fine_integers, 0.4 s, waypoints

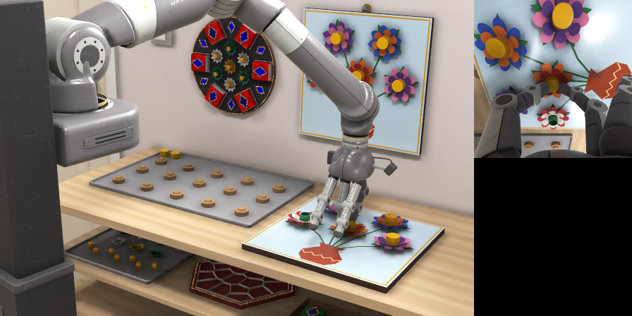R 617 -276 860, -2 0 -100, -99 -17 2, 16, tips 0 -19 171, 30 122 159, 0 21 176, -30 126 156. Base. Camera -680 -1134 1527, 69 65 -32, 69 -72 1
61726,-27581,86024,23877,-20213,-254,1633,0,-1896,17068,3034,12234,15920,0,2068,17609,-3034,12585,15589,0,0,0

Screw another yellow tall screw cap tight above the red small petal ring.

61876,-27535,85335,23843,-20186,-337,2062,0,-2093,17564,3034,12433,15720,0,2243,17787,-3034,12487,15688,8,0,4
